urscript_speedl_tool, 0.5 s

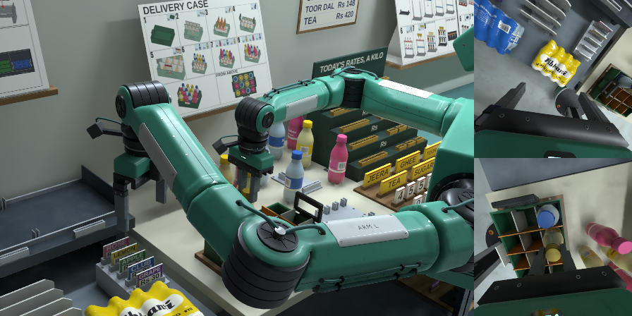R 79 739 1340, 0 100 -1, -68 1 74, 29. L -130 592 991, 1 100 0, 46 0 89, 110. Base. Camera 901, 3 43 90, 100 -7 0

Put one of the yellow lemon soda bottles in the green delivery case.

speedl(in_tool([0.001, 0.001, 0.019, 0.00, 0.00, 0.00]), a=5) # right
rq_move(254) # right
speedl(in_tool([0.000, 0.000, 0.000, 0.00, 0.00, 0.00]), a=5) # left
rq_move(0) # left
set_base([0.000, 0.000, 0.000])
